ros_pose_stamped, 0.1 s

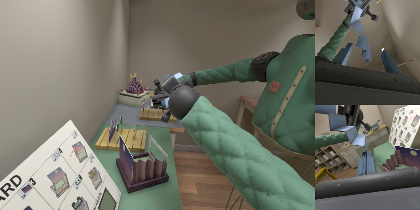R 613 -41 260, -1 100 1, 97 1 -25, 0. L 594 41 372, -1 -100 -1, 76 -1 65, 74. Camera 694 681 519, -6 -94 -33, -100 3 8
right_pose: {position: {x: 0.6132, y: -0.0413, z: 0.2601}, orientation: {x: -0.556, y: -0.432, z: -0.433, w: 0.563}}
right_gripper: {position: 0.0001}
left_pose: {position: {x: 0.5943, y: 0.0406, z: 0.3725}, orientation: {x: 0.647, y: 0.295, z: -0.296, w: 0.638}}
left_gripper: {position: 0.0744}

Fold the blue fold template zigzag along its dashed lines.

right_pose: {position: {x: 0.6132, y: -0.0413, z: 0.2601}, orientation: {x: -0.555, y: -0.432, z: -0.433, w: 0.564}}
right_gripper: {position: 0.0004}
left_pose: {position: {x: 0.5931, y: 0.0405, z: 0.3723}, orientation: {x: 0.648, y: 0.293, z: -0.294, w: 0.639}}
